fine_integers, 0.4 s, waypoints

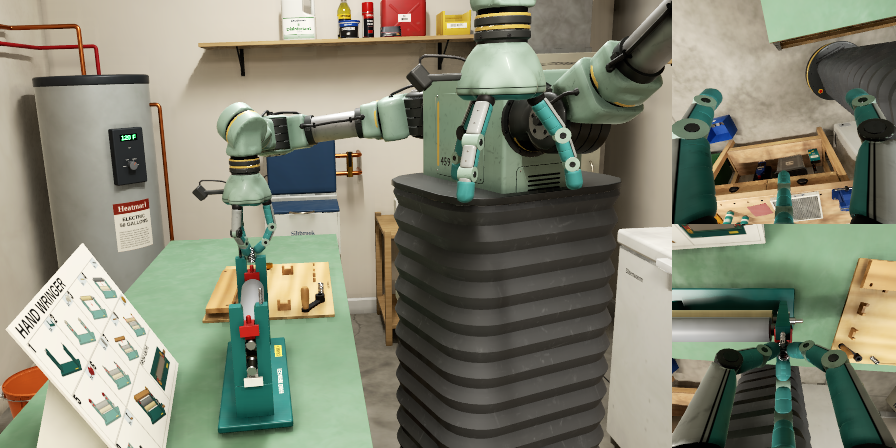R 469 -183 225, 0 0 -100, -71 -71 0, 11, tips 0 -14 146, 11 6 146, -12 6 146. L 317 412 426, 0 0 -100, 0 -100 0, 142, tips 0 82 147, 71 -41 147, -71 -41 147. Base. Camera 747 994 539, -36 -91 -22, -93 37 -3
46916,-18278,22481,29009,-11990,-41,1099,0,-1405,14607,1115,609,14607,-1238,596,14578,31723,41223,42620,31393,21,-27,14210,0,8200,14657,7109,-4104,14653,-7110,-4104,14653,0,0,0

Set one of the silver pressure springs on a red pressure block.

46969,-18217,21827,29013,-12011,-26,0,0,-1017,14438,549,321,14342,-712,257,14288,31725,41229,42620,31401,22,-10,14210,0,8201,14657,7109,-4104,14653,-7110,-4104,14653,7,8,2
